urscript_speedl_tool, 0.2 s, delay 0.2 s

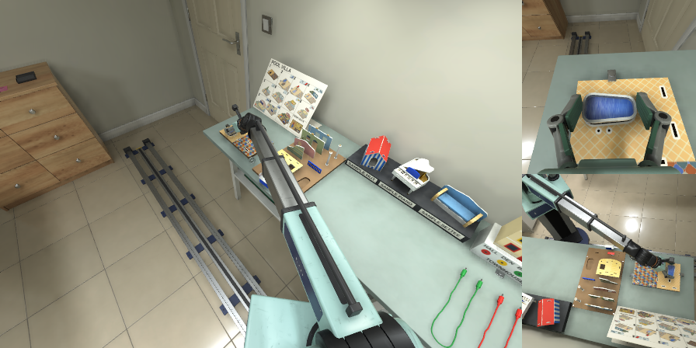R -159 761 981, -51 61 61, 76 0 65, 78. Base. Camera 789, 0 77 64, 100 0 0

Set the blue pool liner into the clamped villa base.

speedl(in_tool([-0.016, -0.001, 0.014, 0.00, 0.00, 0.00]), a=5)
rq_move(59)
set_base([0.000, 0.000, 0.00])
